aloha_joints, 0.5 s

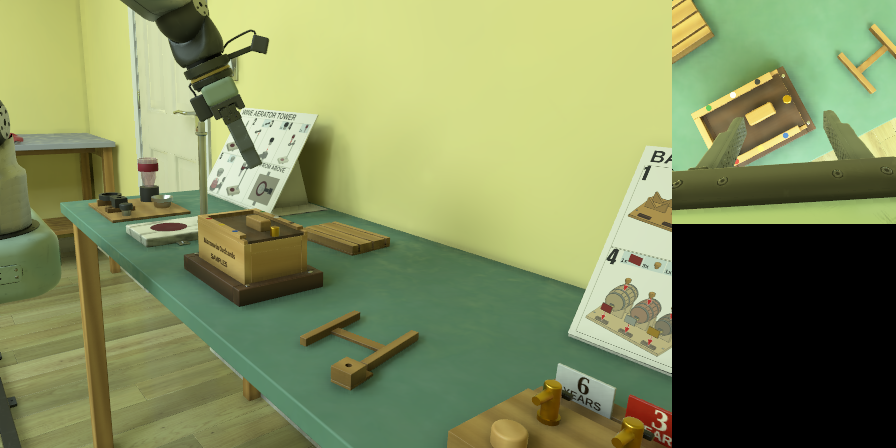R joints 112 42 103 135 111 -48 -125, 395 -199 227, 39 -17 -91, -40 -92 0, 81. Torso joints 520. Camera -11 -947 332, 60 77 -24, 79 -61 3
[1.959, 0.737, 1.796, 2.363, 1.942, -0.839, -2.187, 0.73, 0.520]

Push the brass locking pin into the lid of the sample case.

[1.992, 0.744, 1.842, 2.373, 1.964, -0.860, -2.197, 0.73, 0.520]
